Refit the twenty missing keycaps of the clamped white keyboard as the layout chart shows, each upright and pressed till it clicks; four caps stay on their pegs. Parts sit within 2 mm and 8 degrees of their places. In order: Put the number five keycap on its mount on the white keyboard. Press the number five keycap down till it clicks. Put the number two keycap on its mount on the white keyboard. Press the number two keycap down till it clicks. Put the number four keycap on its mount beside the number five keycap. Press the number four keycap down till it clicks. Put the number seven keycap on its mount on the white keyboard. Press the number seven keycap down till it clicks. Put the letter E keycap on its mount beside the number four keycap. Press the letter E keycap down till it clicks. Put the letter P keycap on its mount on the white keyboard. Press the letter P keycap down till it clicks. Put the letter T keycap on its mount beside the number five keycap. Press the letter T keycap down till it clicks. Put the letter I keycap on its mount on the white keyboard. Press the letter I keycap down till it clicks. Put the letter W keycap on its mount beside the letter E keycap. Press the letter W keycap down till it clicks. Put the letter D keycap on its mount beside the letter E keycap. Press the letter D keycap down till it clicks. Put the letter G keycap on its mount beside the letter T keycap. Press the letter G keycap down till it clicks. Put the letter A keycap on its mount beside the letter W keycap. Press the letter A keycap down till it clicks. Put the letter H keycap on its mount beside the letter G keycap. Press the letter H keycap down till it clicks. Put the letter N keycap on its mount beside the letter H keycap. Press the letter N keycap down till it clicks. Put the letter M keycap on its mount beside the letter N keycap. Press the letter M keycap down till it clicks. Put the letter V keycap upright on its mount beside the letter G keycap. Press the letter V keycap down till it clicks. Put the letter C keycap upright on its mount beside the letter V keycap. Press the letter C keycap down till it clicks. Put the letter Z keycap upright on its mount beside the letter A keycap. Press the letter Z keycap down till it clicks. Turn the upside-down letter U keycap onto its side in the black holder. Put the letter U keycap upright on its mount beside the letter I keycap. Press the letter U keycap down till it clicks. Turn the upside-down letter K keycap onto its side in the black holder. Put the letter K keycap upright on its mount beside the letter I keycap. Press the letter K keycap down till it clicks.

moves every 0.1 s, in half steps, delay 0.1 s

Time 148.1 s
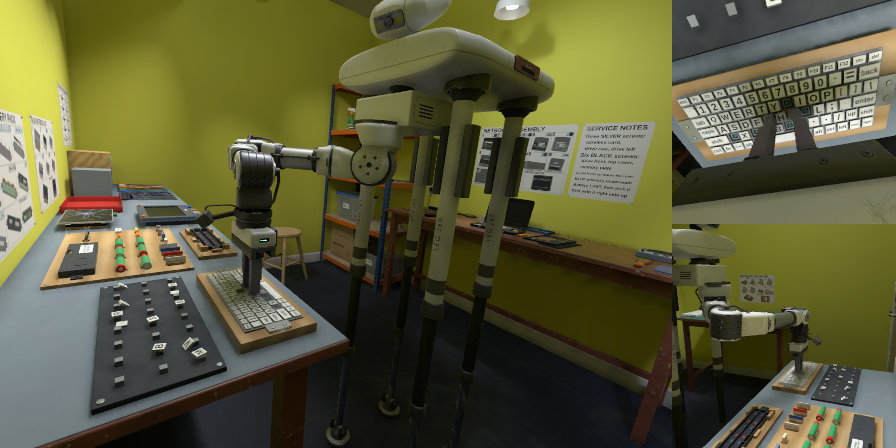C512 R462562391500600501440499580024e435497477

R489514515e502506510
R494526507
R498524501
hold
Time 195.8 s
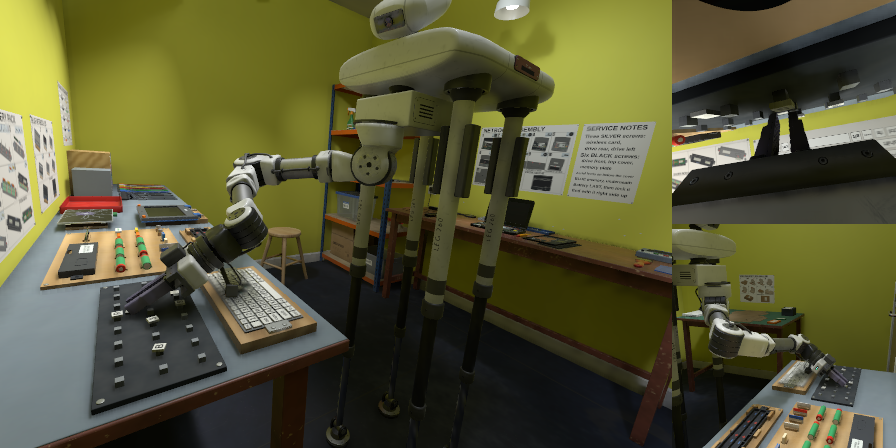C512 R417564369429557459549500413014e436509477

R500496500500500500496
R500482500500500500505
R500468500503498501500
R500468500515488505500
R500476500530476512500
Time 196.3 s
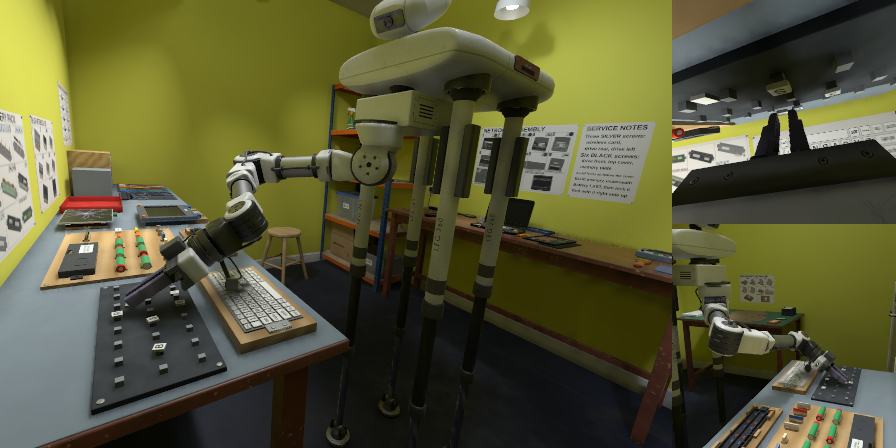C512 R417560368429558459550501414014e436507478

R502484499542466516500
R502488499549460518500e495404476
R502494499550456520500e500402472
R500496500550456520500
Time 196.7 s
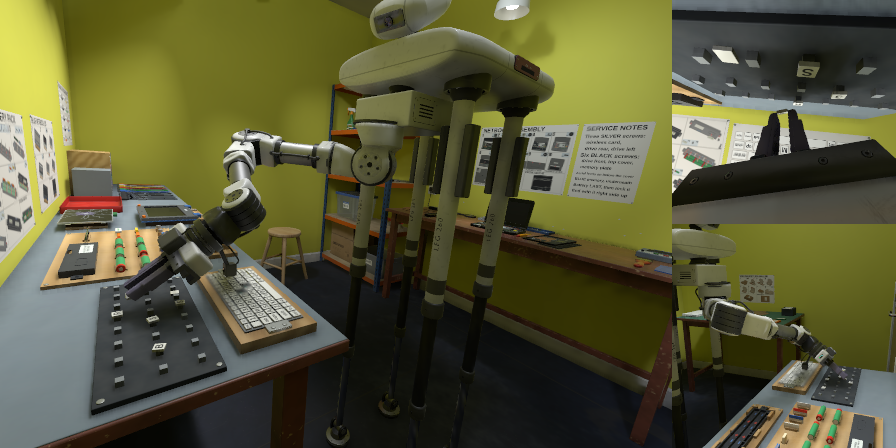C512 R417557369432561460567531433014e435492475

R500500500550456520500
R500498500550454520500
R502500499550454520500e509442479
R500500500548454518500e508464488
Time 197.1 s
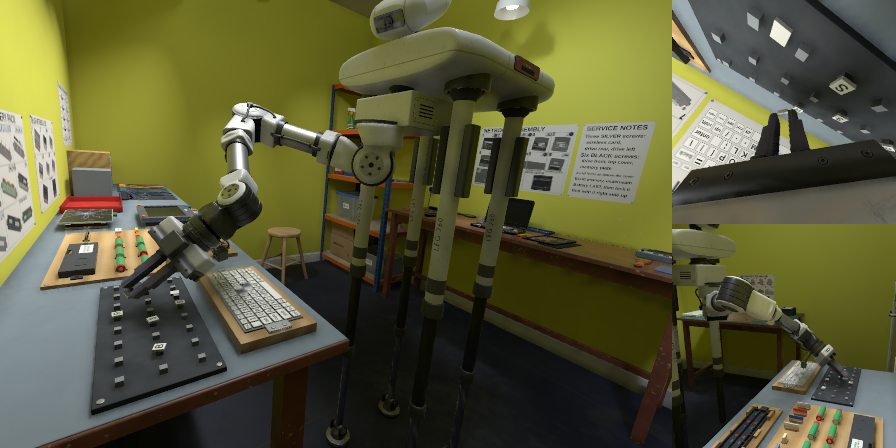C512 R417557369435565461576559472014e436475469

R500500500548454518500e503488501
R499500503548452518500e502498506
R501500502546452519500e501500508
R500500500546450519500e500506511
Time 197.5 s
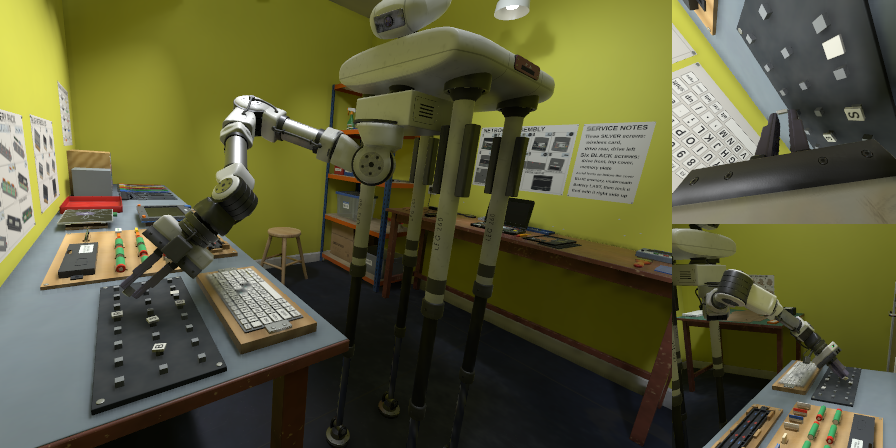C512 R417557369439569462569570518014e437471468

R500500500546450519500e500504506
R501500502545448517500e503496507
R501500502543448518500e503496503
R501498502543448518500e503492503
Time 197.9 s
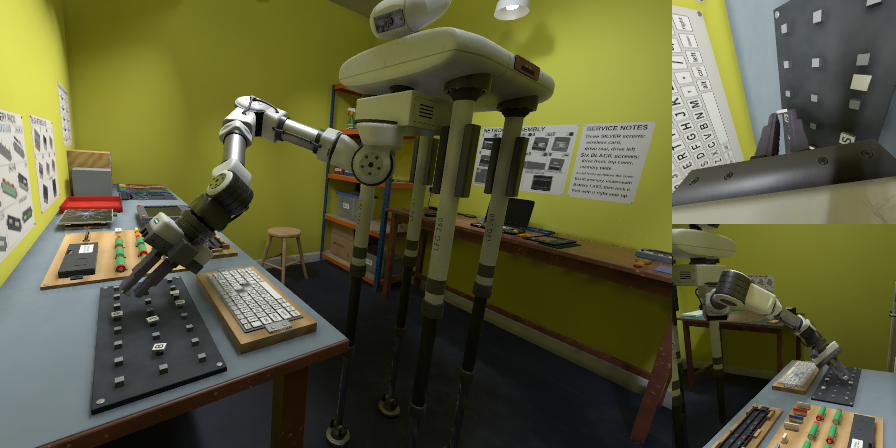C512 R418557369443573462545566560014e437471469

R500500500541448519500e500502506
R500500500541446519500e499506509
R501502502541446517500e499508509
R501500502541446517500e501500504
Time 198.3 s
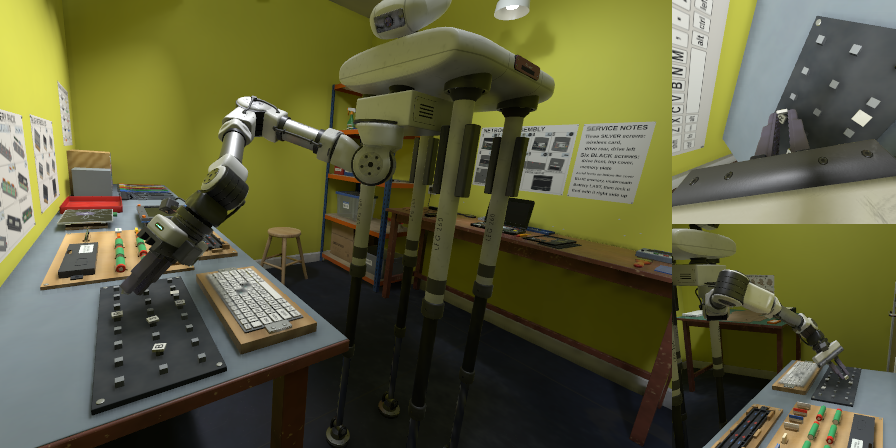C512 R417557369447576463510549587014e437471471

R500500500541444517500e501500504
R500502500539444517500e500504504
R500508500539444517500e499500498
R501516502536446516500e501492491
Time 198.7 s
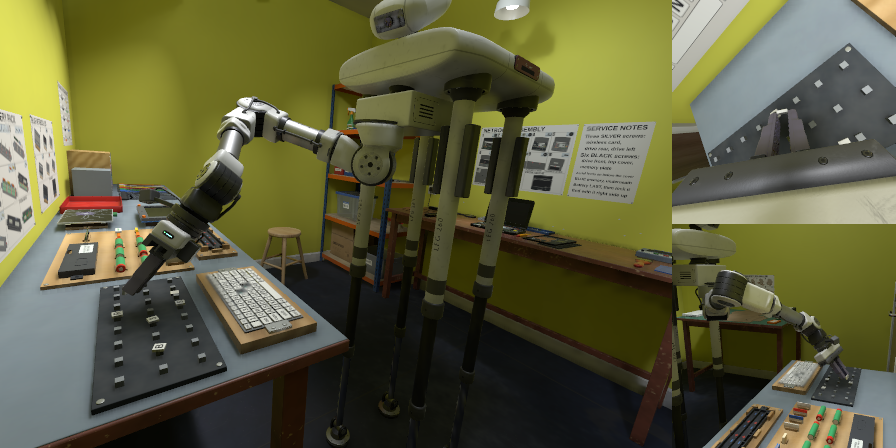C512 R418557369451580464470523593014e438471472

R501524502531452514500e497508493
R500526500523462510500e495516498
R500518500513478506500
hold
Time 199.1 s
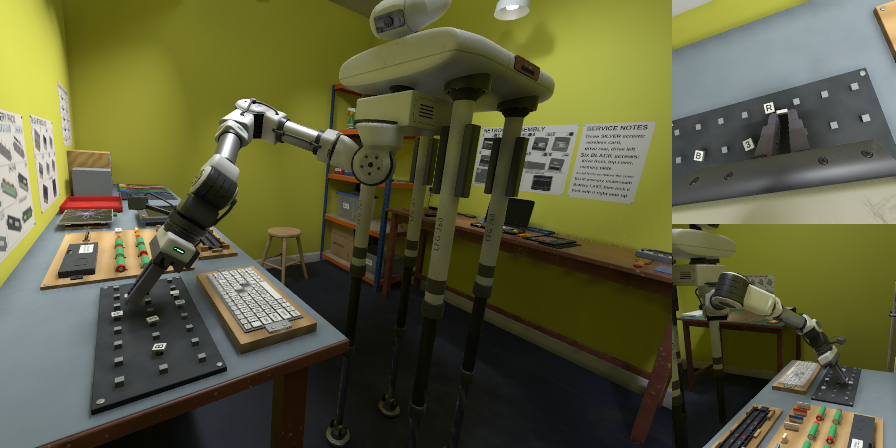C512 R418562370455582465441502581014e437472471

hold
hold
hold
R501512502
R501520504
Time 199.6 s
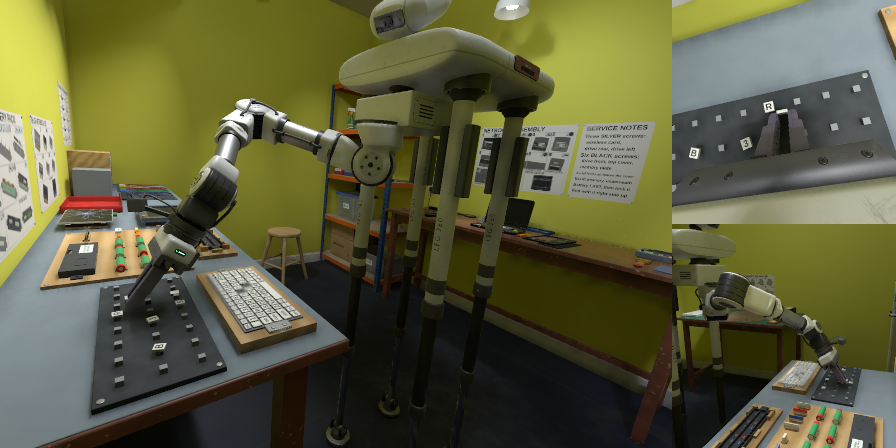C512 R418562370455582465440501580014e437473470

R501520504
R500510500500500500510
R502506499500500500507
hold
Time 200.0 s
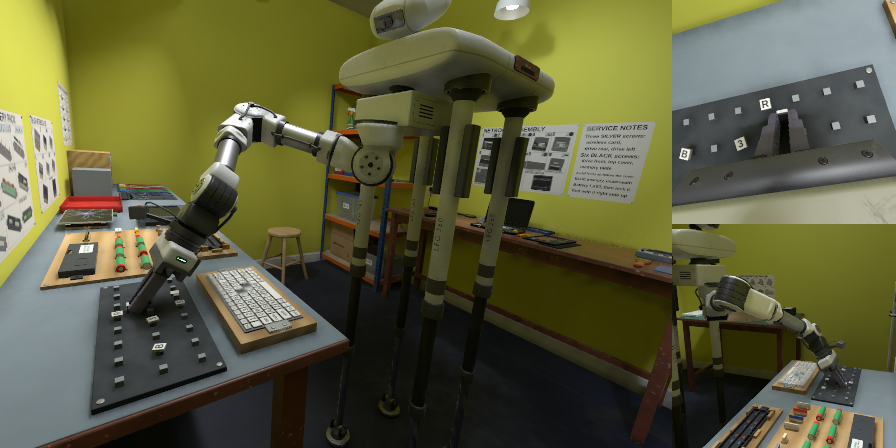C512 R418565370455582465440501580014e436475470

R500502500
R500500500
R502488499
R502476499502500499500
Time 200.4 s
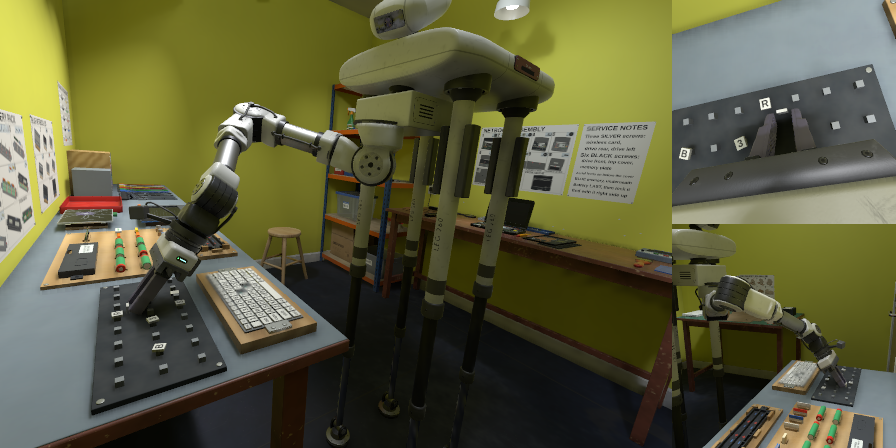C512 R418565370455582465440501580021e436475470

R499478498507500491500
R495490498513500482480
R489498493518500474500
R486498490523500470500
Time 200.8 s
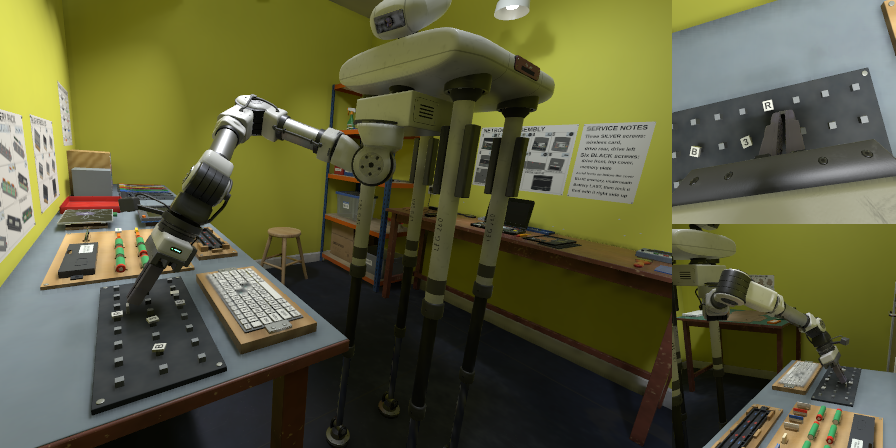C512 R418562370461587470440501580000e437470469

R487498488524500467500
R489498489523500466500
R488500492523500466500
R488498492522500468500
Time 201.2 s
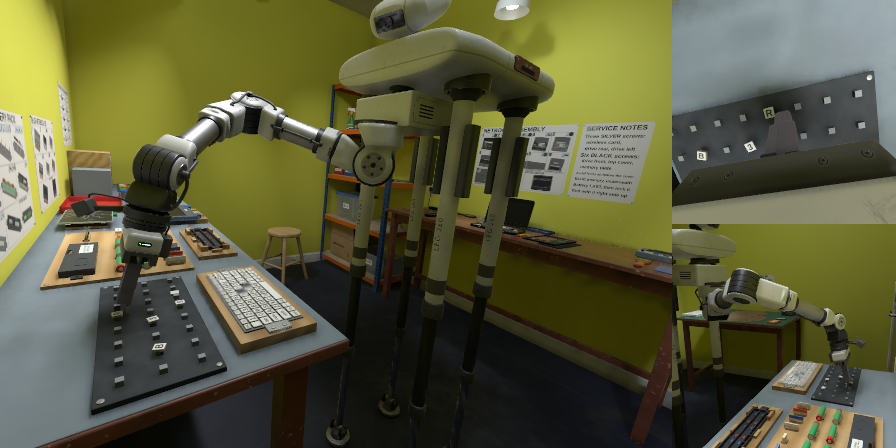C512 R415561368482597486441501580000e437470461

R493500492519500471500
R495502493515500477500
R497510497510500488500
R498516501
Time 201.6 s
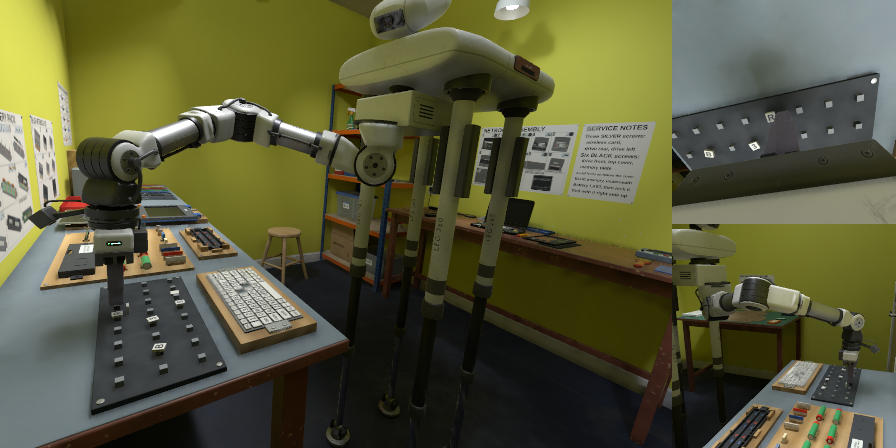C512 R413562366500600498441501580000e435476452

R503514503
R507508506
R509502507
R509498507500500500524
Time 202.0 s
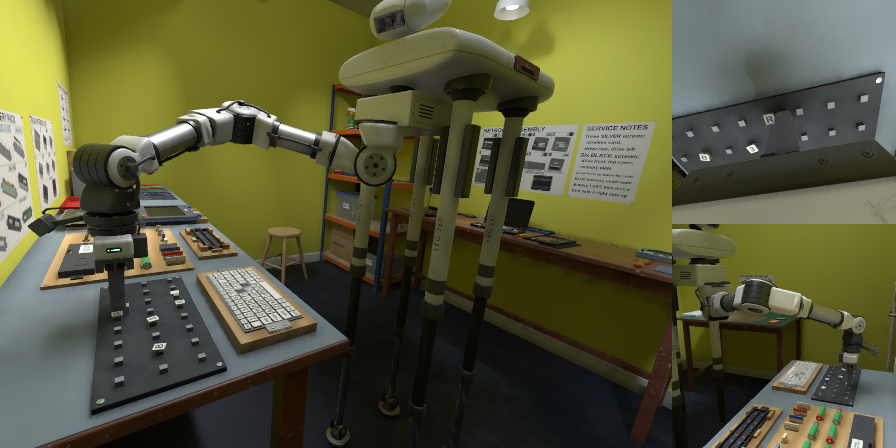C512 R414564367500600499441501581000e435477451

R506492504
R503488503
R511486507
R518488513
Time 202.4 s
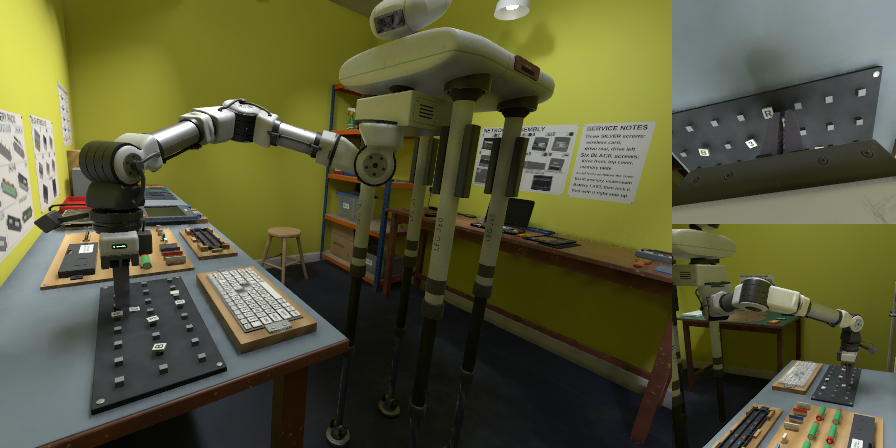C512 R415562368500600499441501581012e435476452

R515492511
hold
hold
hold
hold
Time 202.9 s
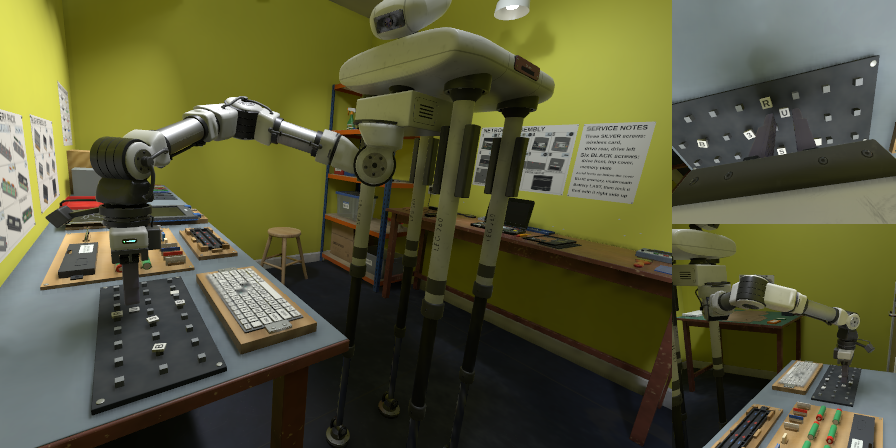C512 R417561370500600499441501581024e435474454

R503514501
R503528501
R503530501
R500518500
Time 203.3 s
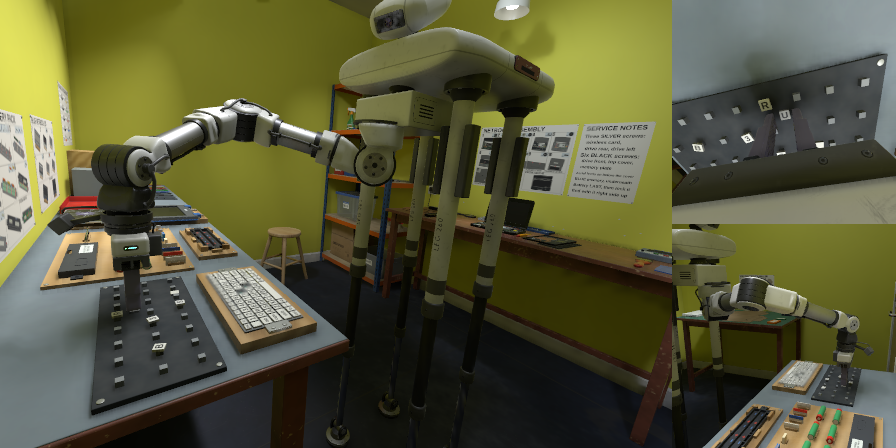C512 R418565370500600499441501580024e435476454

R501508502
hold
hold
hold
hold
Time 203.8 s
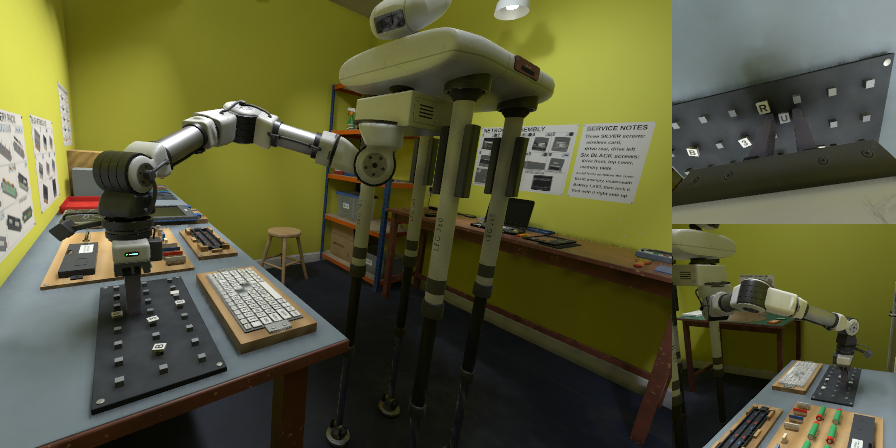C512 R418566370500600499441501580024e435477454

R500502500500500500486
hold
hold
hold
hold
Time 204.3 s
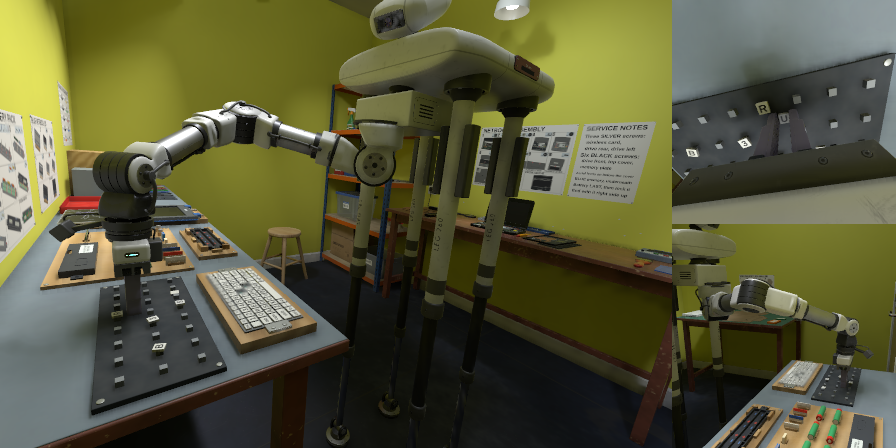C512 R418566370500600499441501581014e434477454

hold
R500498500
R500482500500500500496
R504466500500500500505
R522462509
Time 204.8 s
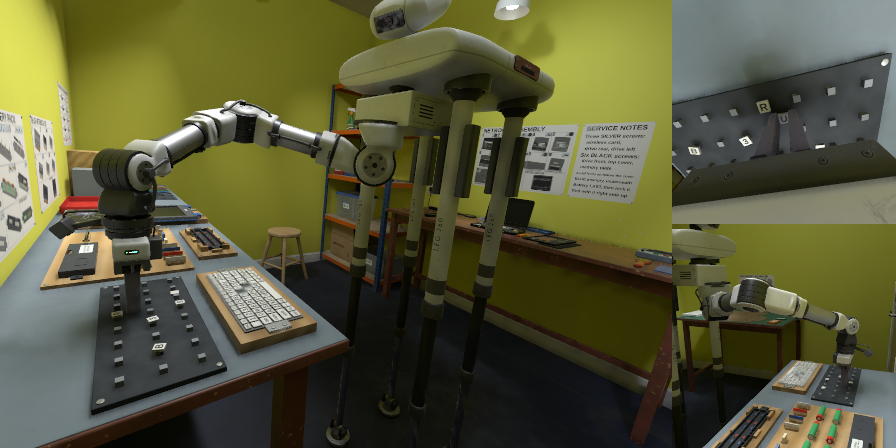C512 R418564370500600499441501581014e435477454

R545470522
R569478536
R587484544e509478552
R599490548e506496555
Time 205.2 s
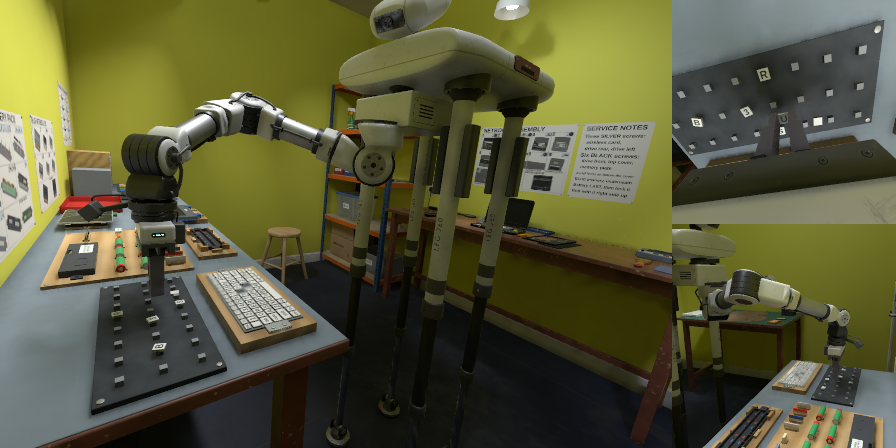C512 R428559375500600499441500581014e436470459

R600496550
R600506550
R595510548e503514542
R579516539e497528533
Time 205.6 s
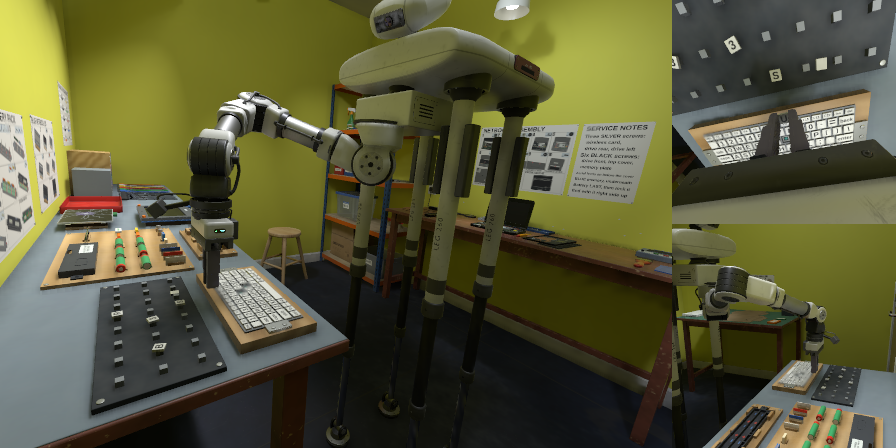C512 R448558385500600499441501581014e438468469

R555518526
R528520513
R512518504
R503512501
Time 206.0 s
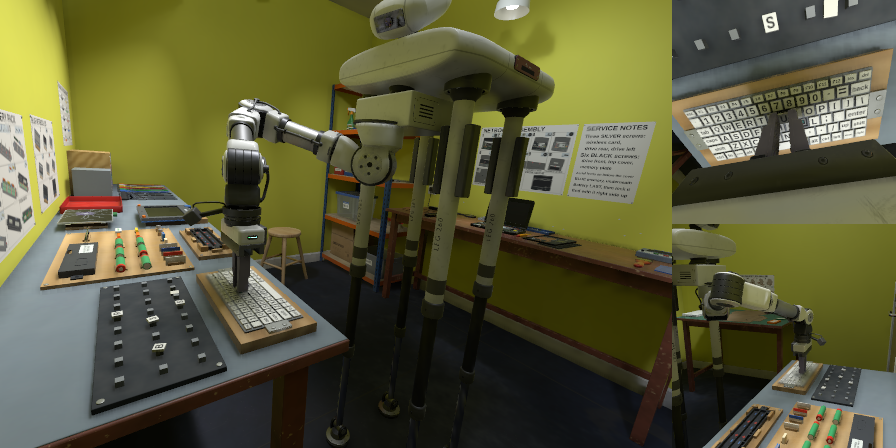C512 R458562390501600500441501581014e438472474

hold
hold
R500502500500500500510
hold
hold
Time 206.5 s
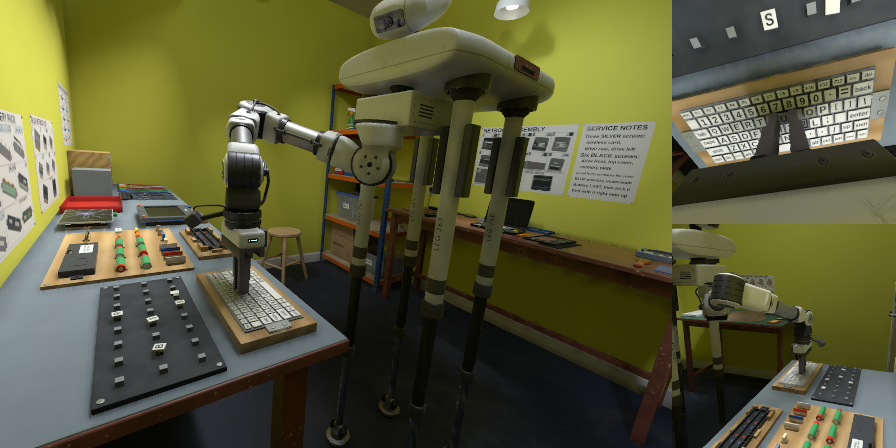C512 R458563390501600500441501581014e437473473

hold
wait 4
R495496504503500501500
R493490509
R487490516505500502500
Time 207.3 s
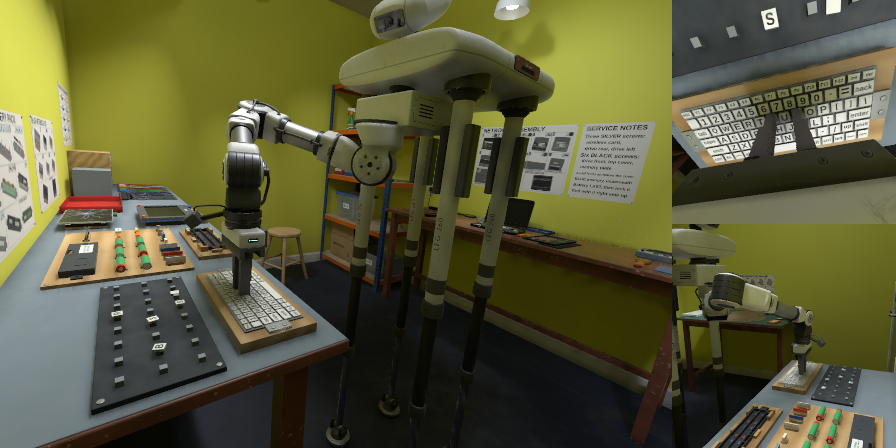C512 R458562390501600500441500581024e437472473

R485498523506500504500
R487514516
R496526506
R500522500
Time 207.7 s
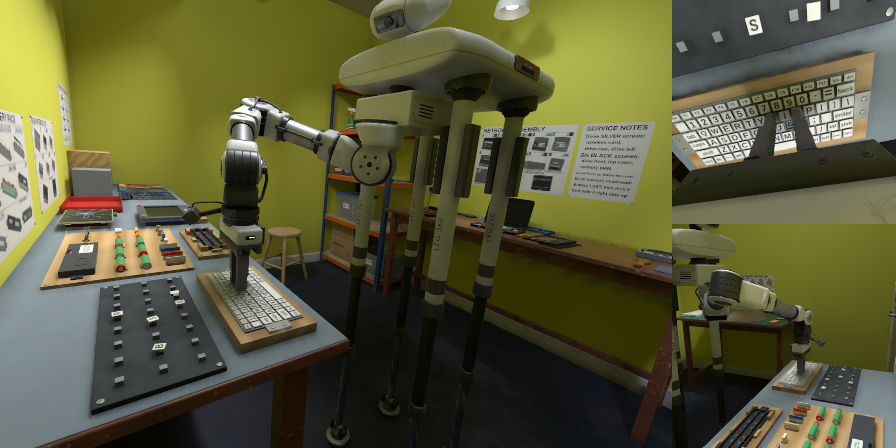C512 R455562394498600503441497580024e438471475

R500520500
hold
hold
R500502500
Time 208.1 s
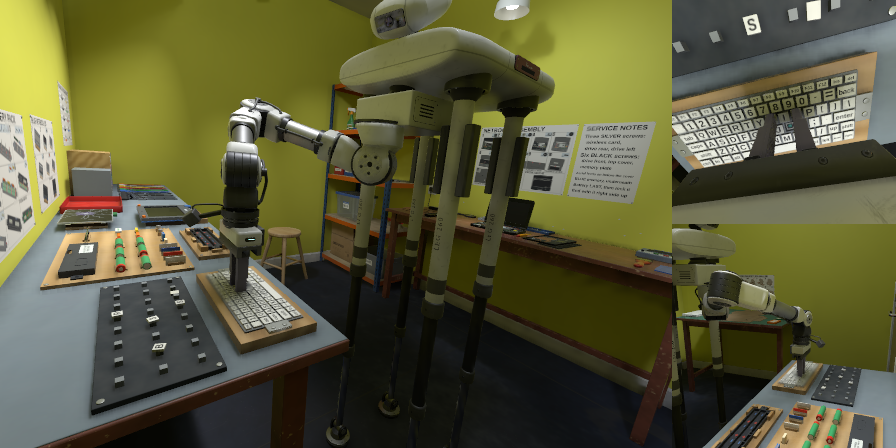C512 R455563394498600502441497580023e438471475

R498486501502502499503
R491474499493516494500
R480466499484532487500
R468470499477548479500
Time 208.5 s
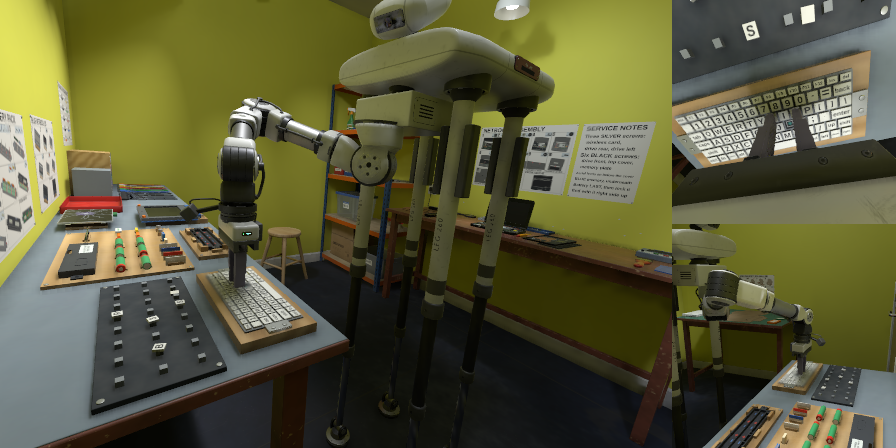C512 R454559394501600500446501584024e439471477

R458478497475556473500
R456488495475560469500
R456496495477560466500
R456500497480560463500
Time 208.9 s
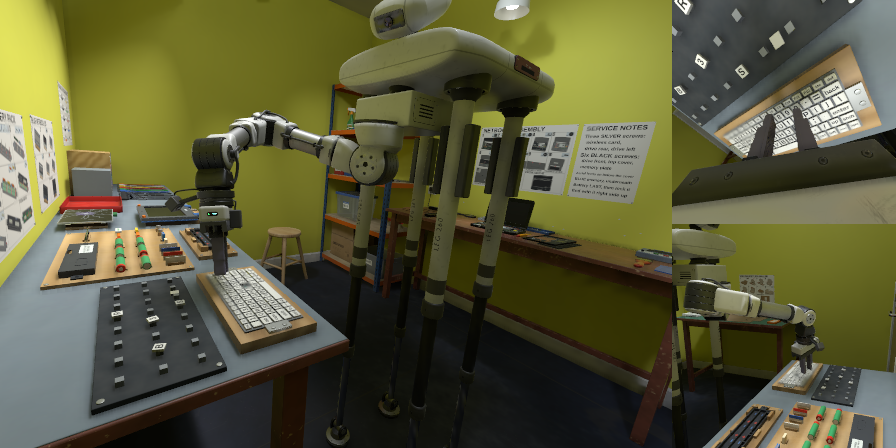C512 R446555393517597480484523596026e442477491

R456502497483558460500
R456500497484554457500
R456500497487552454500
R456500497487550449500
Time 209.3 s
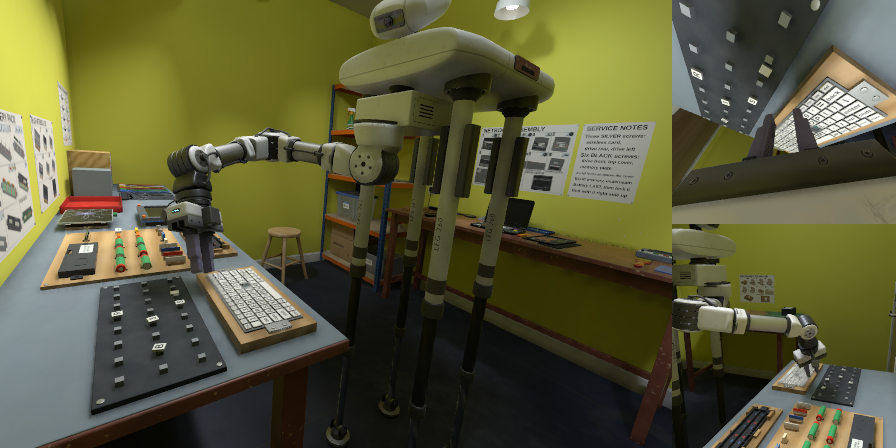C512 R437555392531586460530531590026e445489501

R456502497490550446500
R456508497492546445500
R457514495494542445500
R464518496496534450500
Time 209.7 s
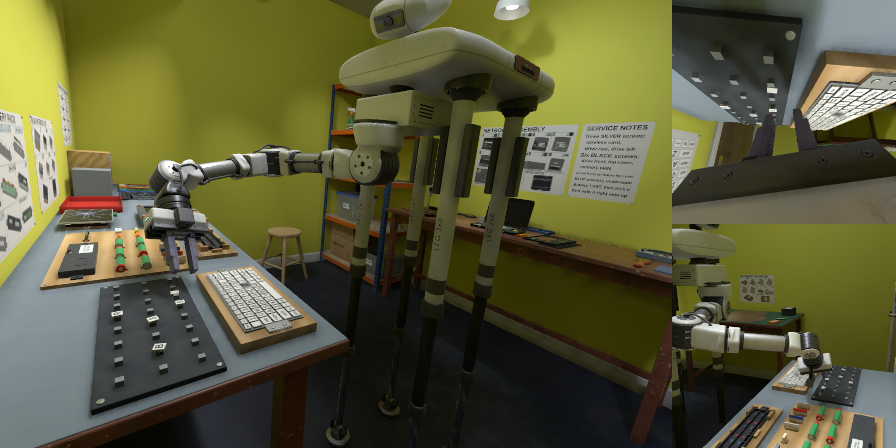C512 R428556391544569442568517572026e446501503

R476520498498526460500
R489512498500514477500
hold
hold
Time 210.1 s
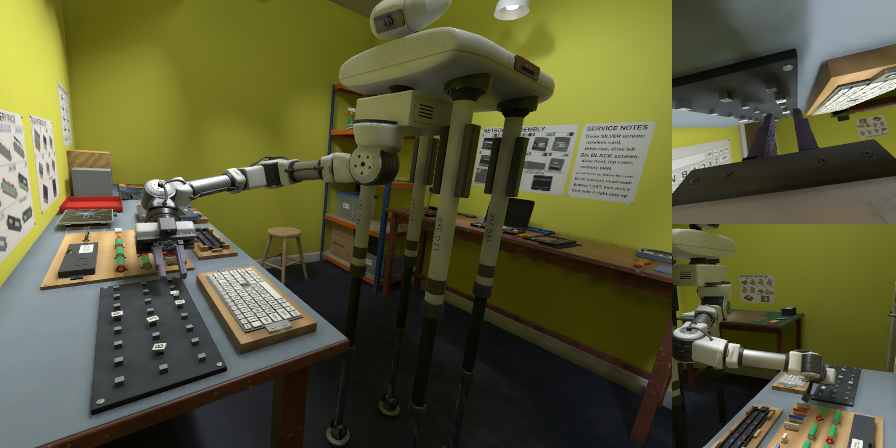C512 R424559391550557434580499560026e447510502

hold
hold
R504516494500502500500
R508530486
R508532486499502498500
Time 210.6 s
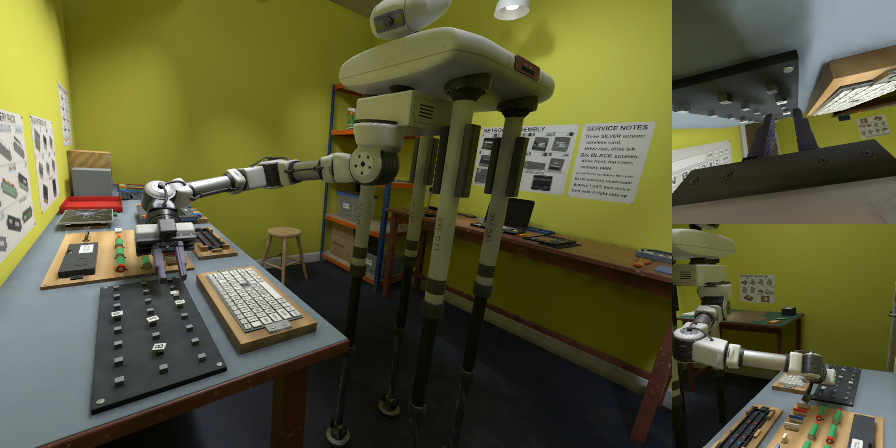C512 R424561390549557434580499560026e447511502

R505520492
hold
hold
hold
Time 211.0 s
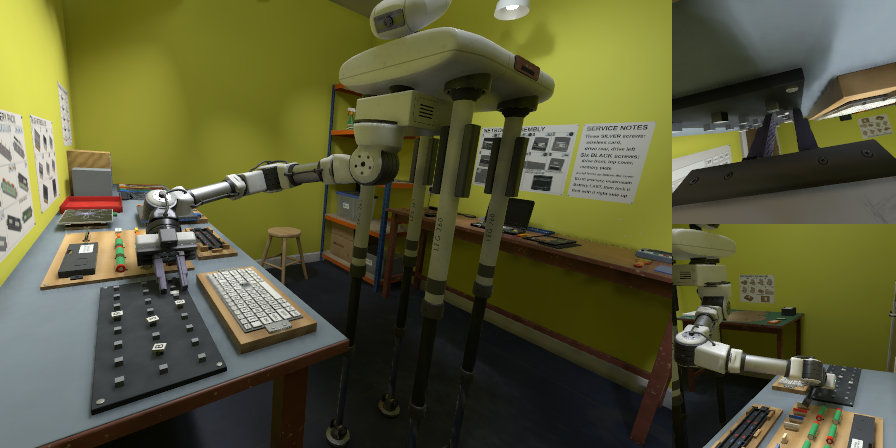C512 R425564388549556434581499559026e447514501

R500500500500500500485
hold
hold
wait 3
R500498500
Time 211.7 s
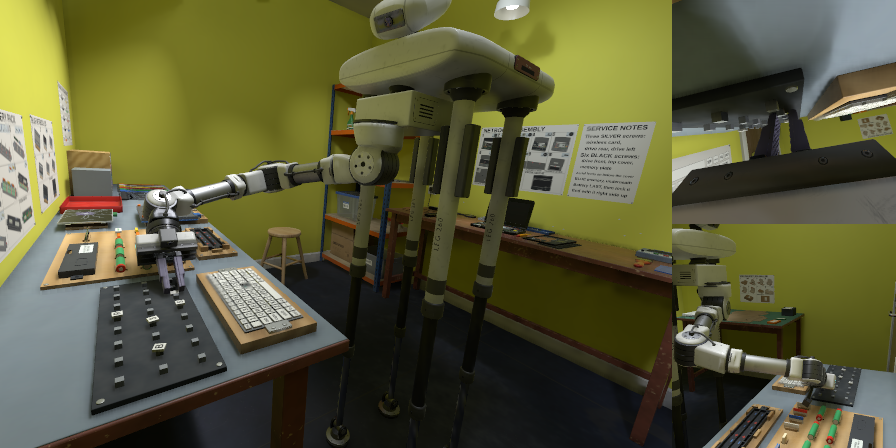C512 R425564388549556434581499559014e447514501

R500482500500500500496
R500466500501500504505
R497466499499494520500e499466509
R497476497495486538500e499462509
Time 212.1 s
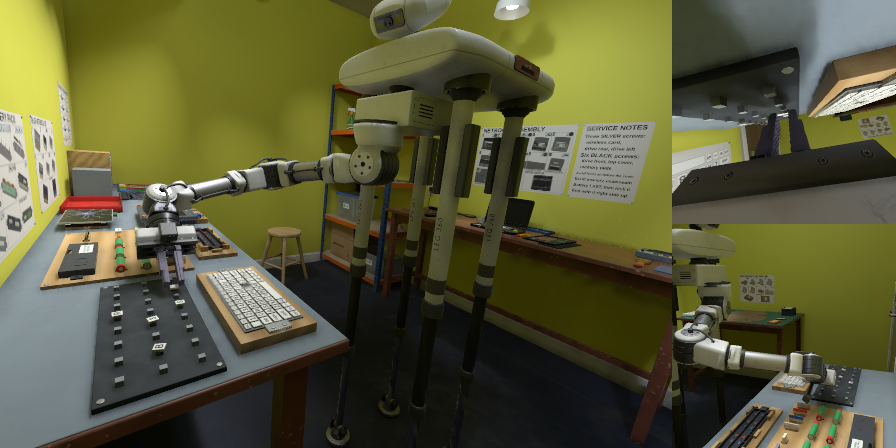C512 R425560388548558434581501559014e447512501

R497486497494480553500
R495490498496476563500
R494492496498472567500
R494496496500470568500
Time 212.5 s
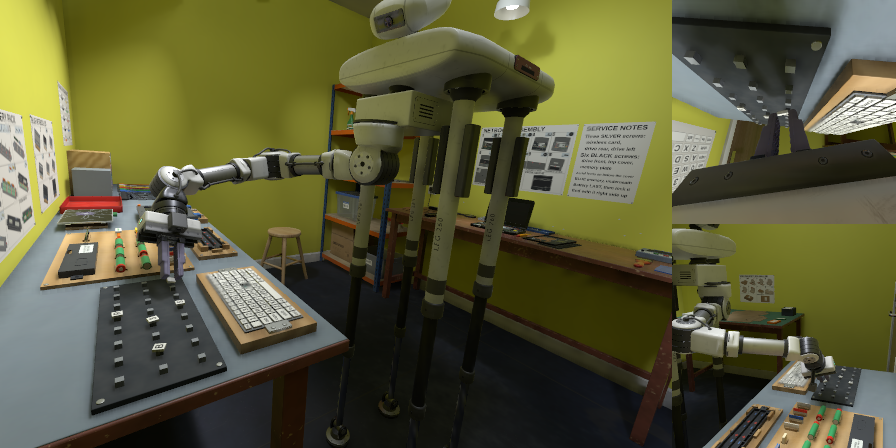C512 R424557388533571438565531570014e447504504

R494500496504468567500
R494500496506466566500
R494500496509464565500
R495500498511464564500
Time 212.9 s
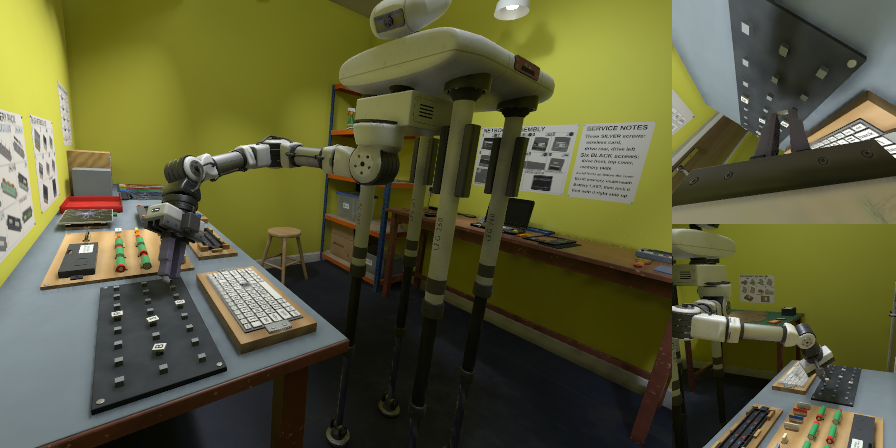C512 R423557387510582444527552581014e447494504

R495500498515464563500
R494498496519464561500
R494500496523464560500
R494500496524464559500
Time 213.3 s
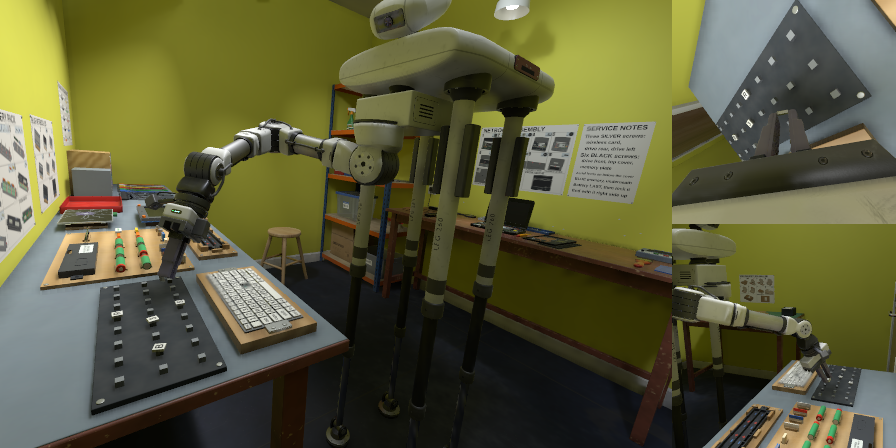C512 R422557386486587453483545588014e446481501

R494508496526464558500
R494514496528464556500
R495520498527470548500
R497522499523476538500
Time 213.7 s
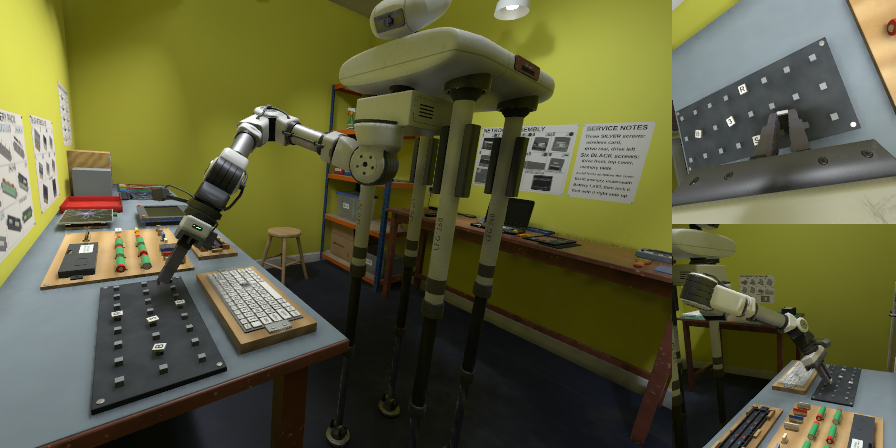C512 R421559386463585462448515584014e444473492

R497516499515486522500
hold
hold
hold
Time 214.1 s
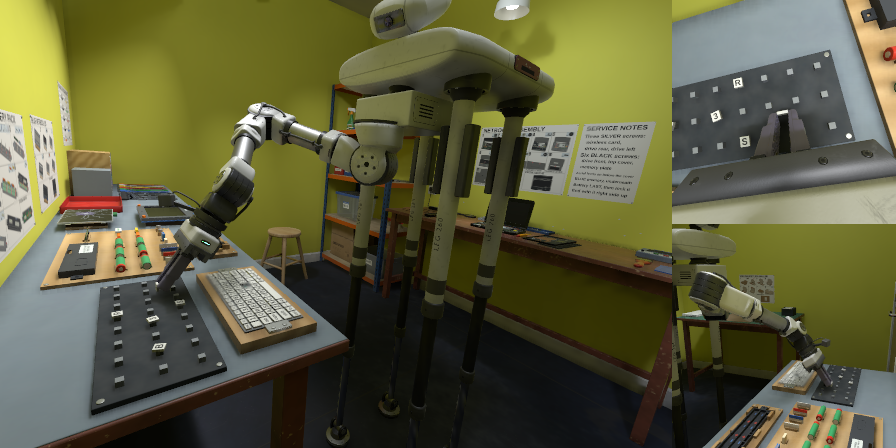C512 R421562386455582465440501580014e441472486

hold
R500512500
R500522500
R500522500
R500512500500500500510
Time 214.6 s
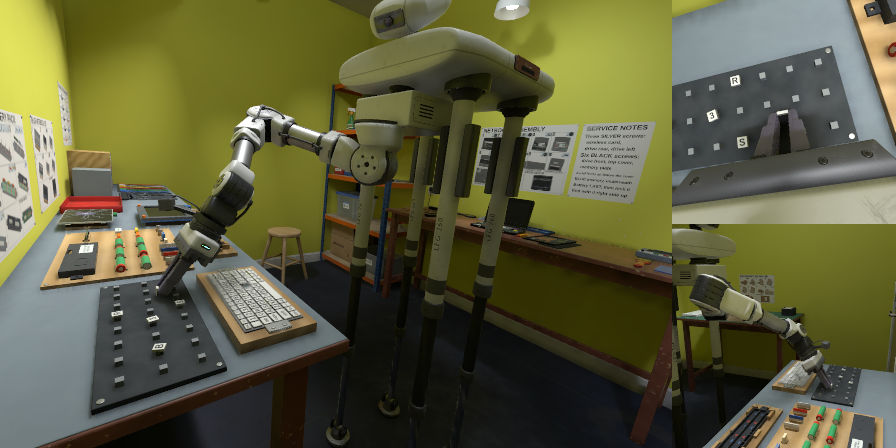C512 R421565385455582465440501580014e441474486

R500504500500500500507
hold
hold
R499500498
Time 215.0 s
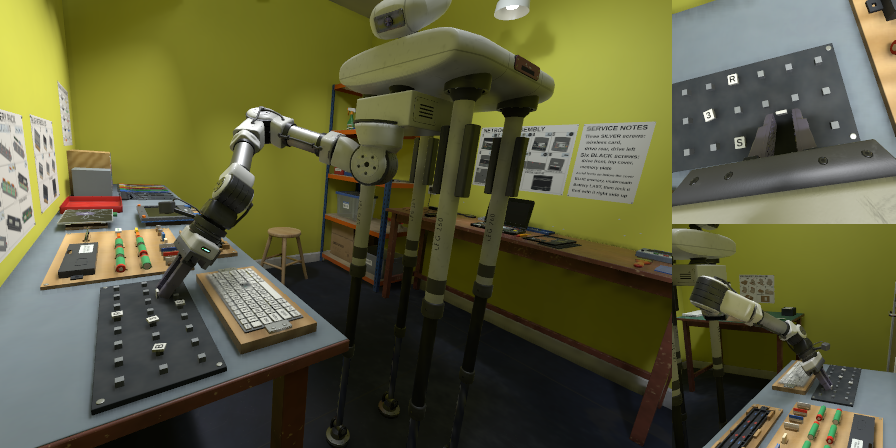C512 R421565386455582465440501580021e441475486

R500488500
R501476502502500499500
R500478500507500491500
R497490497514500482479e499480481
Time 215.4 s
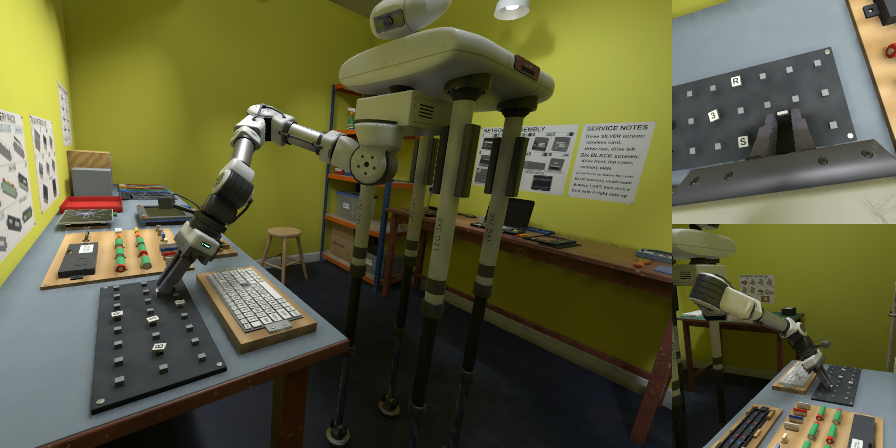C512 R421562386455583466440501580021e441473486

R490498491518500474500e493496475
R488500492522500468500e486518473
R488498492524500467500e483520466
R490500491523500466500
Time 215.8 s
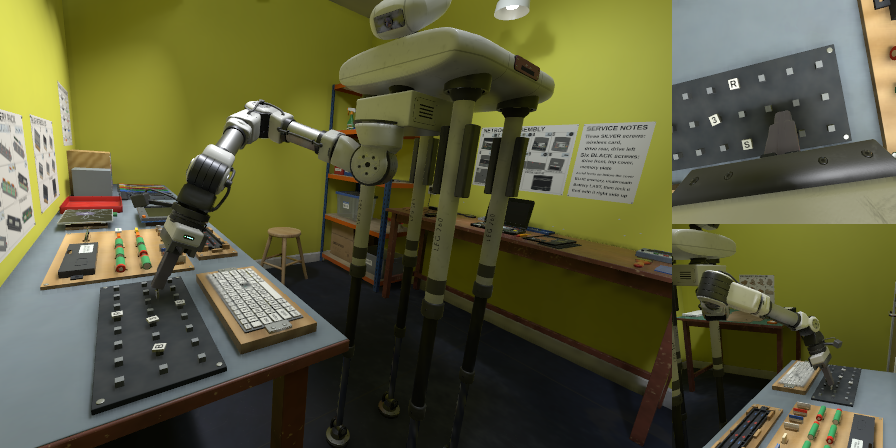C512 R419562384471593478440501580000e440471482

R489500489524500467500
R490500491522500468500
R493500492519500471500
R494500496515500477500
